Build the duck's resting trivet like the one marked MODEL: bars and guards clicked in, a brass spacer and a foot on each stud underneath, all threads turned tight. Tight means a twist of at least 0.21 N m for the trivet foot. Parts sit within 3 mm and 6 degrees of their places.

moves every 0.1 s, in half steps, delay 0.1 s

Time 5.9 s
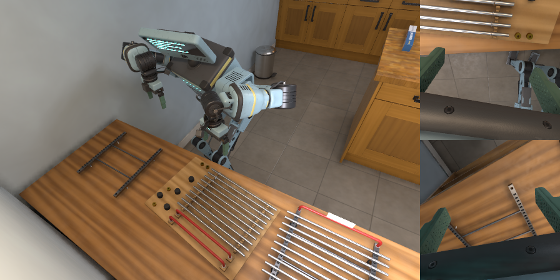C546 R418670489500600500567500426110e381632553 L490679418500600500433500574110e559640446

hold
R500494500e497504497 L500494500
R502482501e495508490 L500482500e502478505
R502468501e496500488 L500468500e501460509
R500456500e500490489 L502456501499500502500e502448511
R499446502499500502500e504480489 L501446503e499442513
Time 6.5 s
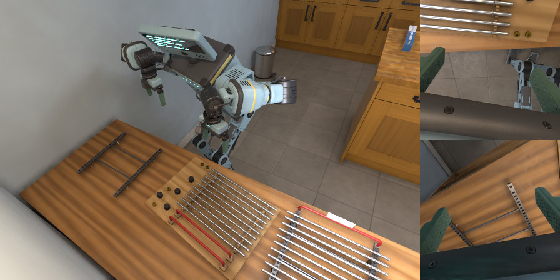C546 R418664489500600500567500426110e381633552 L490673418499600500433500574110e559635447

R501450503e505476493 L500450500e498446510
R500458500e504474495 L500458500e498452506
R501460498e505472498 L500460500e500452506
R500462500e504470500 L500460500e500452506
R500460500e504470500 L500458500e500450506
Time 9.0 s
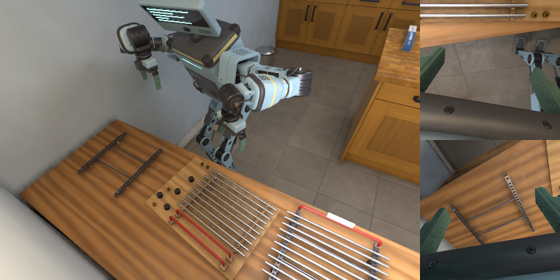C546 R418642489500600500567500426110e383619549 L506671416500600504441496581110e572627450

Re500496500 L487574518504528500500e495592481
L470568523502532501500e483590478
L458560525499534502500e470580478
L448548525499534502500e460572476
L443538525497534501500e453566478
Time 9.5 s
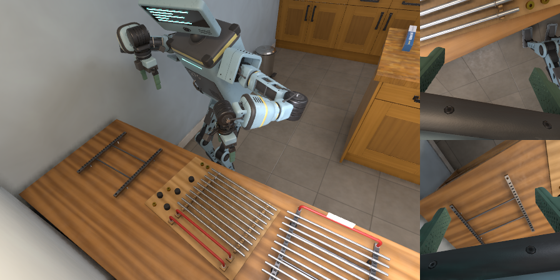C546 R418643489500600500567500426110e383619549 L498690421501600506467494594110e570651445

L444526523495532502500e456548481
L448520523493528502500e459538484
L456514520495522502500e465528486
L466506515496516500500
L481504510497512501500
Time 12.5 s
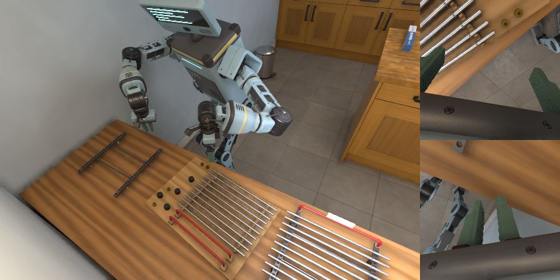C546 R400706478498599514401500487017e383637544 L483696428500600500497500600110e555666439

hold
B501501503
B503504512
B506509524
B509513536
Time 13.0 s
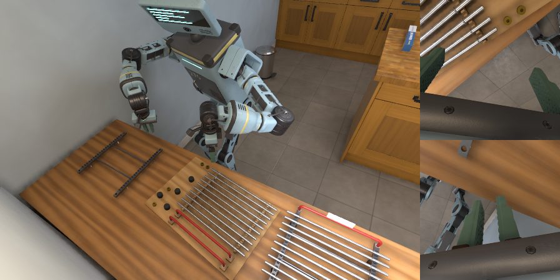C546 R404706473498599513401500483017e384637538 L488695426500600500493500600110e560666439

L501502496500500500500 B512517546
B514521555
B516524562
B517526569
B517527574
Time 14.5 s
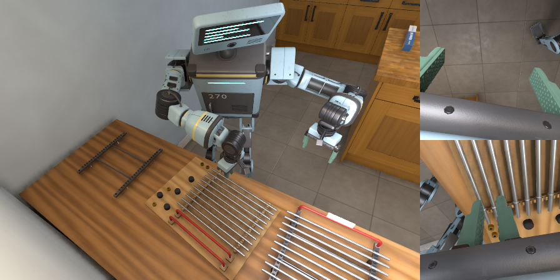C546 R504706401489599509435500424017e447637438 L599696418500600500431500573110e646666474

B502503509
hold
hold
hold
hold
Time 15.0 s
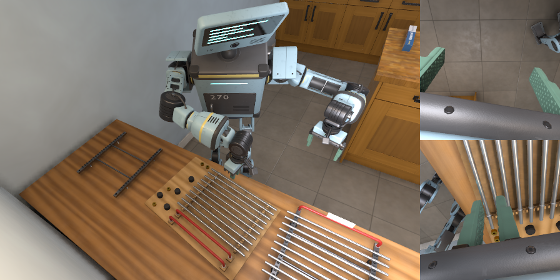C546 R506706400489599509436500423017e449637436 L601696419500600500430500572110e647666476

hold
hold
hold
R508516501497500497500
R516538504494500493500
R526564506491500490500
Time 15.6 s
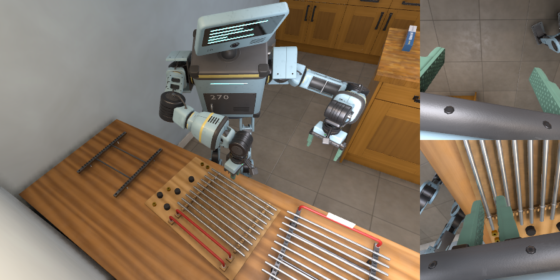C546 R507707400490599508436500423017e449638436 L601696419500600500430500572110e647666476

R534582507488500487500
R529588507489500489500
R518582505492500493500
R508562501
R503540499499500497500
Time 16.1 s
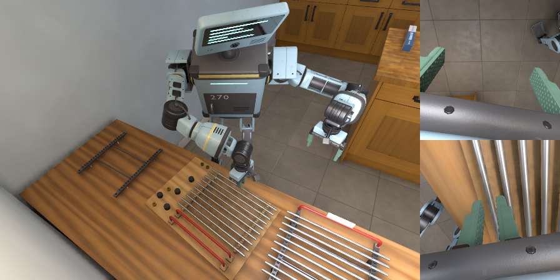C546 R514728402499600500436499423017e450649436 L601696419500600500430500572110e647666476

R501520498
hold
hold
hold
R498500499500500500483
hold
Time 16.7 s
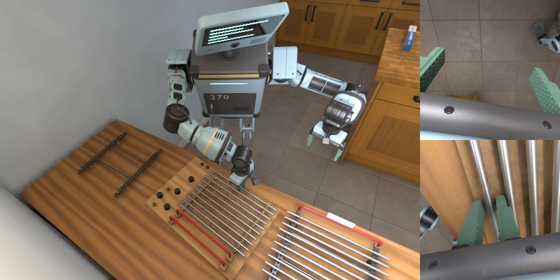C546 R514734402500600499436499423017e451652436 L601696419500600500430500572110e647666476

hold
hold
R500486500
R500464500
R498434499
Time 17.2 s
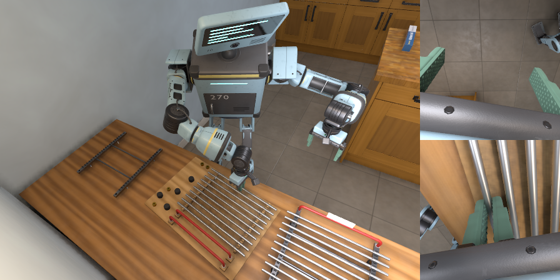C546 R514733402500600499436499423009e450652436 L601696419500600500430500572110e647666476

R497404501
R484388502
R459392508e452430507
R427418513502498501500
R397456516
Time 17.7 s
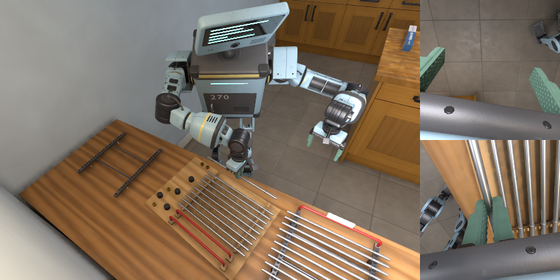C546 R508705403500600498436499423009e438634437 L601696419500600500430500572110e647666476

R380484518502498501500
R375494518500496500500
R375498518e392492542
R375498518501498503500e397492550
R374498520501498503500e404500555
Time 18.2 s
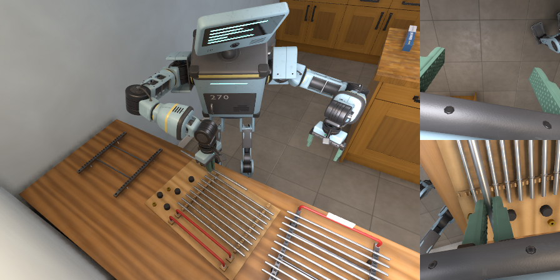C546 R475702408501600499438499421009e407631447 L601696419500600500430500572110e647666476

R375498518500496500500e407500563
R374502520502496501500
R375496518
R375498518499498502500
R374498520499496502500e433510579
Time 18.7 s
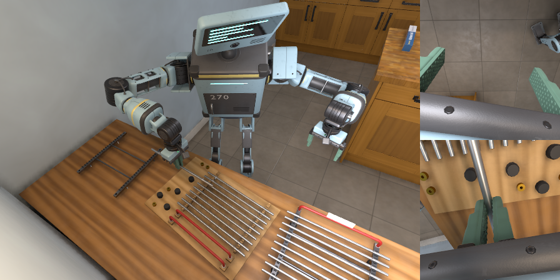C546 R444701413500600499440500420009e388633462 L601696419500600500430500572110e647666476

R376498521e442508578
R377500519502498501500e451514578
R375500518500498500500e459518574
R374500520500498500500e464518572
R374500520501498503500e473518565
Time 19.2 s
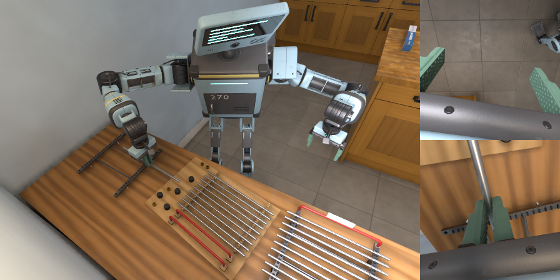C546 R407701419500600499443499418009e370637488 L601695419500600500430500572110e647666476

R376500521501498503500e478516558
R377498519499498502500
R377500519500498500500
R377500519500498500500
R374500520499498502500
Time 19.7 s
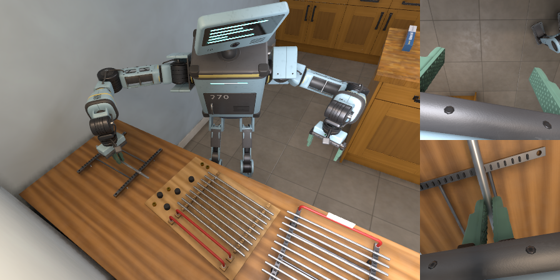C546 R376701424500600499444500417009e366641499 L601696419500600500430500572110e647666476

R377500519499496502500
R381500519
R400500515
R427500511499498502500e499492491
R457500505
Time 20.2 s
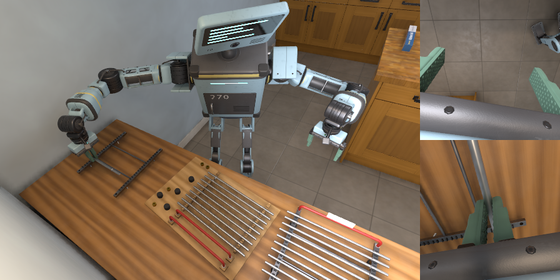C546 R342701429500600499446500416009e365643502 L601696419500600500430500572110e647666476

hold
hold
hold
hold
R507516494
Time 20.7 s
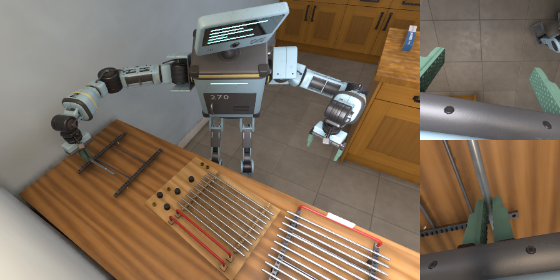C546 R338701430499600499447499415009e365642502 L601696419500600500430500572110e647666476

R513534488
R521558480502500501500
R525578473
R525586475500498500500
R517580483
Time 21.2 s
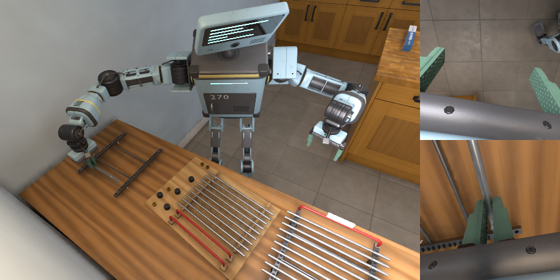C546 R343716425499600500447500415009e367646495 L601696419500600500430500572110e647666476

R509560493500500500500
R503540497
R500530500
R499524502
R500514500
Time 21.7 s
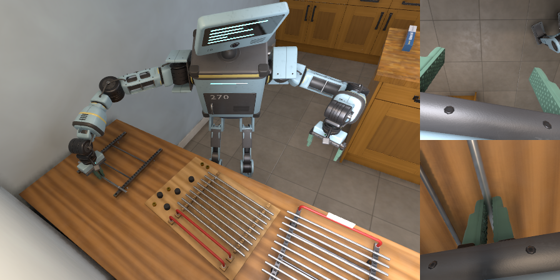C546 R345729423499600500447500415009e368649492 L601696419500600500430500572110e647666476

hold
hold
R498502499500500500500
hold
hold
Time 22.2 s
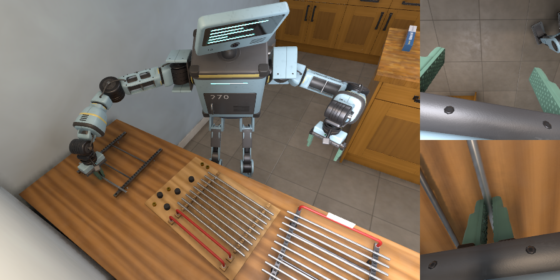C546 R345729423499600500447500415009e368649492 L601696419500600500430500572110e647666476

hold
R500500500
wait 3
R500500500500500500510
R500500500500500500509
hold
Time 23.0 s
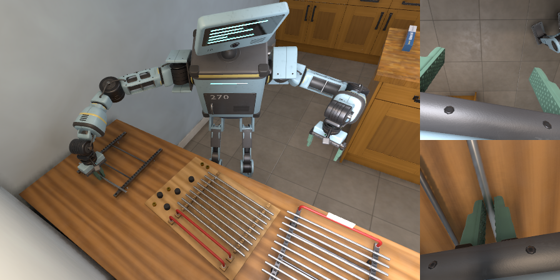C546 R345729423499600500447499415018e368649492 L601696419500600500430500572110e647666476

hold
hold
R500490500
R500472500503500499500
R515446499
R539424494
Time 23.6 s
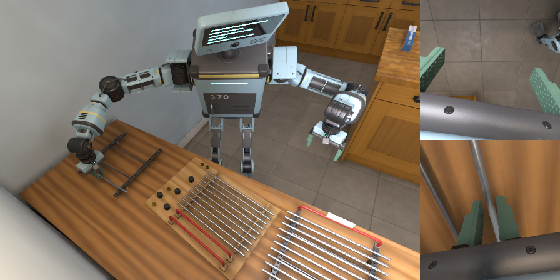C546 R345725423500600501447501415018e368648492 L601696419500600500430500572110e647666476

R571430489501502503500
R600456480
R616476478501504503500
R618482477501504503500e509484471
R620480478504504501500
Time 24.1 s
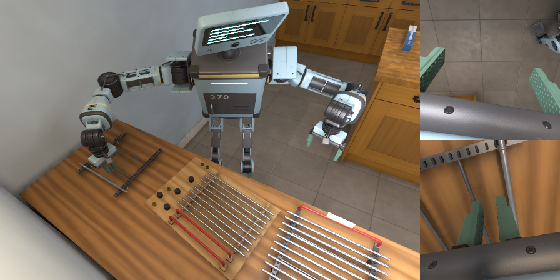C546 R372711418497600501445499416018e368643493 L601696419500600500430500572110e647666476

R619480479504504501500
R619484479
R620486478501504503500e529480441
R620488478501504503500
R622490478502504501500
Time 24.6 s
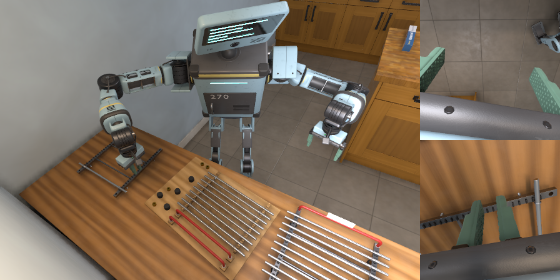C546 R405706412494600503443499418018e375638478 L601695419500600500430500572110e647665476

R621494480504504501500
R622492478e556482427
R622494478501502503500
R622496478501504503500
R620496478502504501500
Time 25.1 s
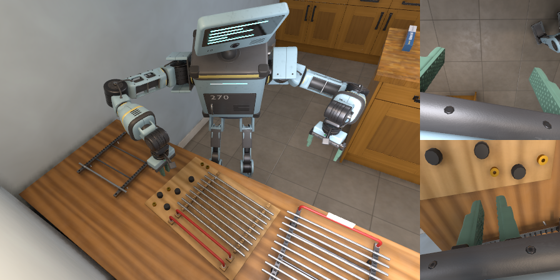C546 R438705407492600505440499420018e391635458 L601696419500600500430500572110e647666476

R620500478502504501500
R622500478e592496439
R621500480502502501500e598494446
R619502479501502503500
R622504478501502503500
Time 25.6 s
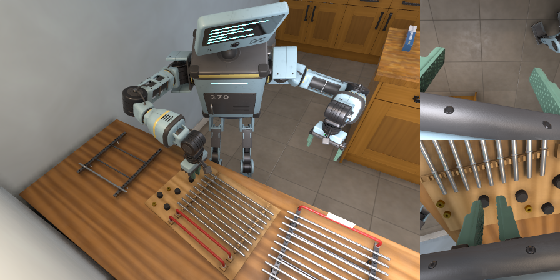C546 R468705401491599507438500422018e412634445 L601696419500600500430500572110e647666476

R619504479502502501500
R615504480500502500500
R596502483500502500500
R568502490499502502500
R537502493
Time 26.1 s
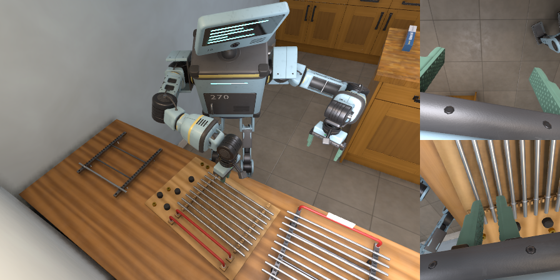C546 R499706396489599509436500423018e445639436 L601696419500600500430500572110e647666476

R512500496
hold
hold
hold
hold
R508516501499500497500
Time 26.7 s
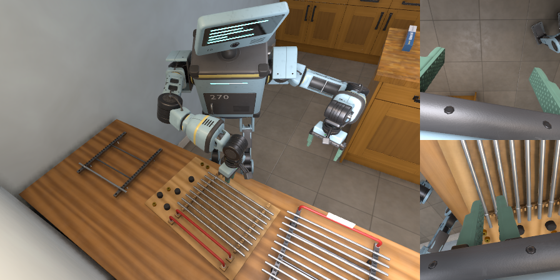C546 R501706395489599508436499423018e447639436 L601696419500600500430500572110e647666476

R520538503496500494500
R532564506492500488500
R538582506489500485500
R533588504490500488500
R525584503494500493500
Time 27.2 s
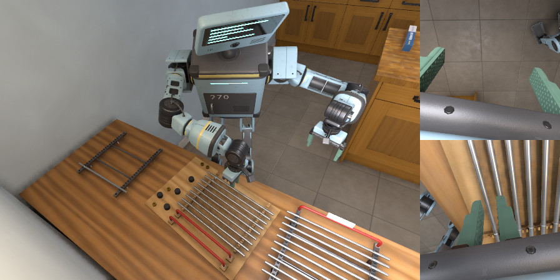C546 R507718396496600503436500423018e447646436 L601696419500600500430500572110e647666476

R513564501497500497500
R504542501
R498520499
hold
hold
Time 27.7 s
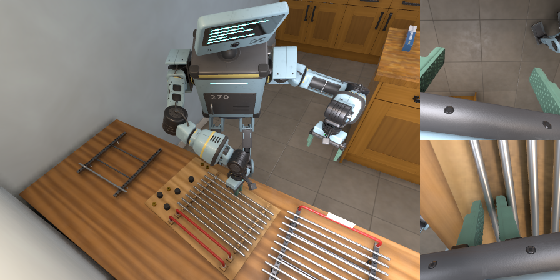C546 R510734397499600500436500423018e449655436 L601696419500600500430500572110e647666476

hold
R500498500500500500482
hold
R498500499
hold
R500486500
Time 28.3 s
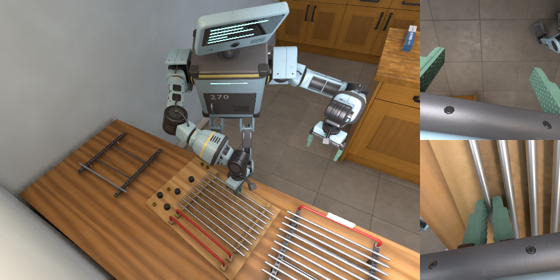C546 R510734397500600500436500423009e449655436 L601696419500600500430500572110e647666476

R500464500
R501430498e490452498
R498398499
R481386505
R451394511
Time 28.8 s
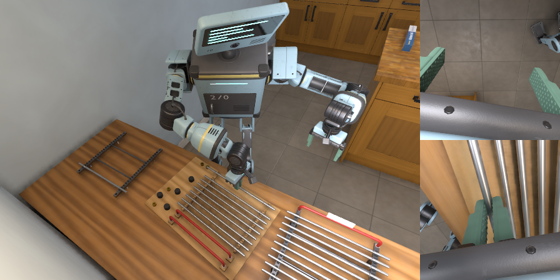C546 R510719396500600500436499423009e447646436 L601696419500600500430500572110e647666476

R418422518
R392460525500498500500
R377486530502496501500
R371496530502496501500e384490541
R371498530e389492549
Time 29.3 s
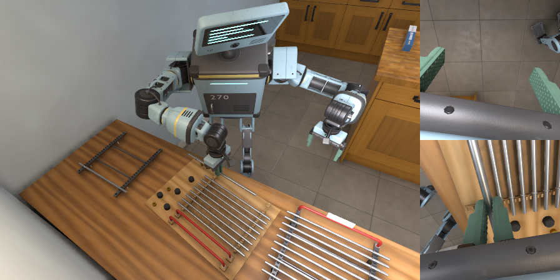C546 R487702402500600499437499422009e422634441 L601696419500600500430500572110e647666476

R371500530500496500500e394494558
R373500530502496501500
R373498530502496501500
R373500530
R373500528499496502500
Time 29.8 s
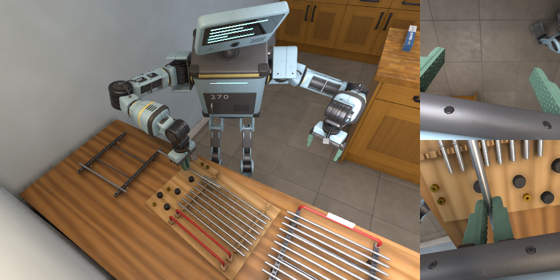C546 R452701410500600500440500420009e393634457 L601696419500600500430500572110e647666476

R373500530e428508586
R373500530502498501500e440508584
R373498528502496501500e445512588
R373500530e454516585
R373498530500498500500e462518582
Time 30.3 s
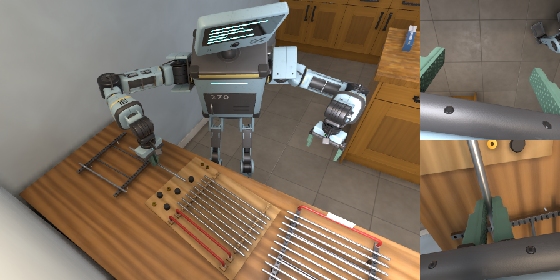C546 R413701419500600500443500418009e371638485 L601696419500600500430500572110e647666476

R373500528500498500500e471518577
R373502530501498503500e478518569
R375500531499498502500
R375500531500496500500
R375500531
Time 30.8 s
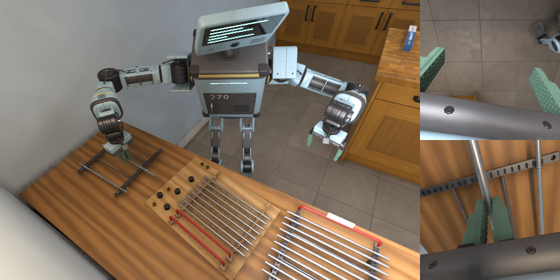C546 R379701428500600500445500416009e365643504 L601696419500600500430500572110e647666476

R375500529501498503500
R378502528501498503500
R396500524
R424500518500498500500
R456500509
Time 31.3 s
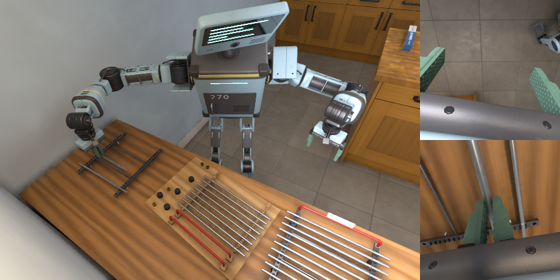C546 R349702435500600501447501415009e364645510 L601696419500600500430500572110e647666476

R484498502
R498498499499500502500
hold
hold
hold
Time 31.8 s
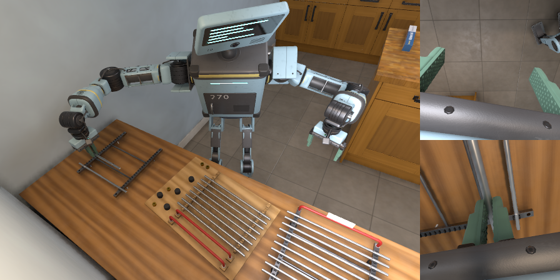C546 R343702436499600501447500415009e364645510 L601696419500600500430500572110e647666476

hold
R503500499
hold
R501500498
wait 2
R505518493
R509540486
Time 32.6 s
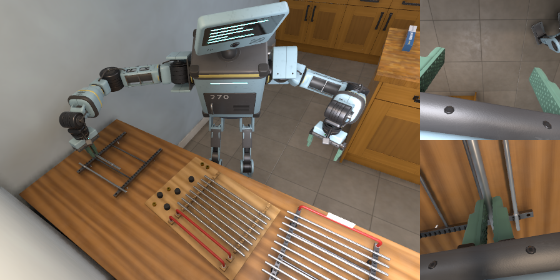C546 R344702436500600501447500415009e364645509 L601696419500600500430500572110e647666476

R513568477e502502473
R518586470e505502464
R514586475
R509576486
R504556495
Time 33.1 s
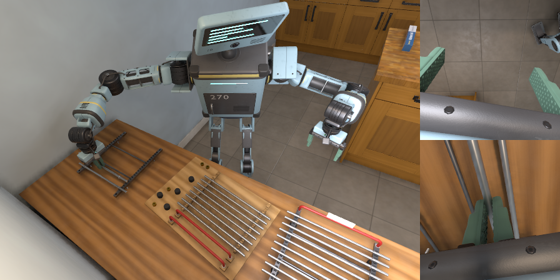C546 R347720430500600501447501415009e365646502 L601696419500600500430500572110e647666476

R500538500
R499530502
R500524500
R500512500
R500506500
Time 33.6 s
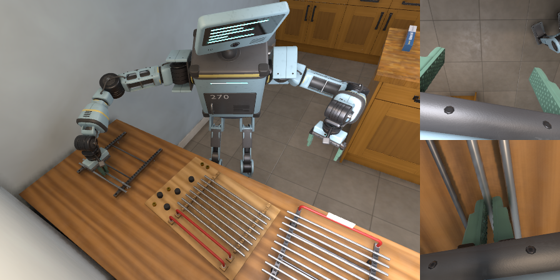C546 R348730430499600500447500415009e366649499 L601696419500600500430500572110e647666476

R500504500
hold
hold
R500500500
hold
hold
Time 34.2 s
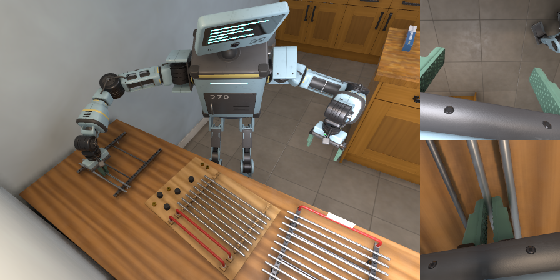C546 R348730430500600501447500415009e366649499 L601696419500600500430500572110e647666476

hold
R500500500500500500510
R500500500500500500509
hold
hold
R500492500
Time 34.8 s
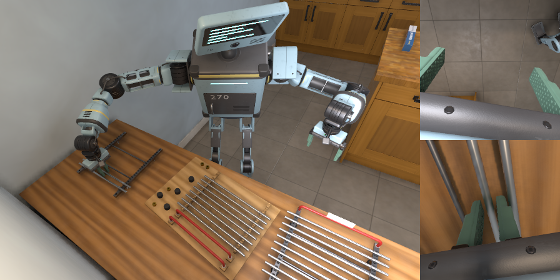C546 R348730430500600500447500415018e366649499 L601696419500600500430500572110e647666476

R500472500
R501462498
R500474500
hold
hold
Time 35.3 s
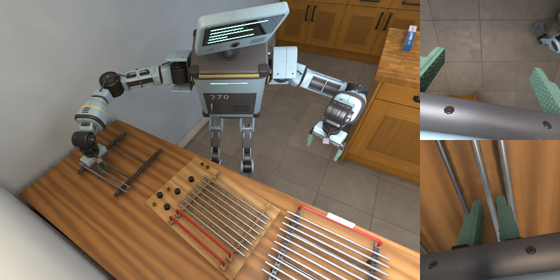C546 R348724430500600500447500415018e365648501 L601696419500600500430500572110e647666476

hold
R493500484
R487502472
R486506469
R488512476
R494516487
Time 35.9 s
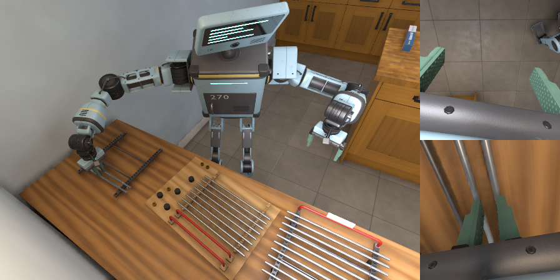C546 R345724425500600501447500415018e367648495 L601696419500600500430500572110e647666476

R499518497
R498518499
R498518499
R500512500
hold
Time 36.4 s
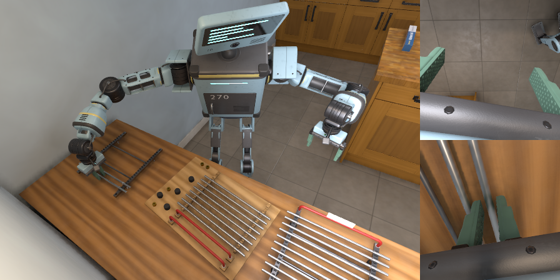C546 R344729424500600501447500415018e368650492 L601696419500600500430500572110e647666476

hold
hold
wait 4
R499498502500500500482
hold
hold
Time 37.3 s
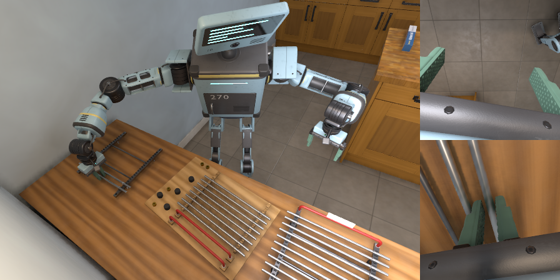C546 R344729424499600501447500415009e368650492 L601696419500600500430500572110e647666476

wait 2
R497500501
hold
R497502503
R497504501
hold
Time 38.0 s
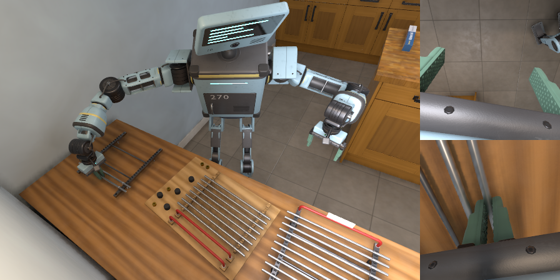C546 R344730424499600501447500415009e368650492 L601696419500600500430500572110e647666476

hold
hold
R500502500500500500510
R500502500500500500509
hold
hold
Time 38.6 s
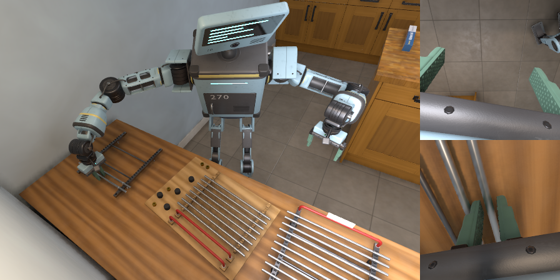C546 R344730424499600501447500415018e368650492 L601696419500600500430500572110e647666476

R500488500
R503468497
R505464498
R503480499
hold
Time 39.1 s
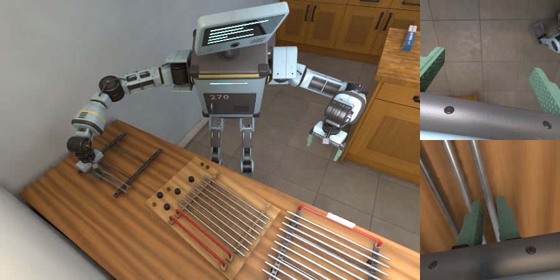C546 R344724424499600500447500415018e367648494 L601696419500600500430500572110e647666476

hold
hold
hold
R500496500
R500476500
R504450500
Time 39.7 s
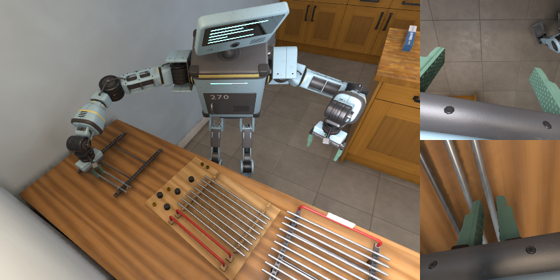C546 R344724424499600501447500415018e367648493 L601696419500600500430500572110e647666476

R530430494
R563426486500502500500e498472512
R594448478501504503500
R617474474503504503500
R626488473
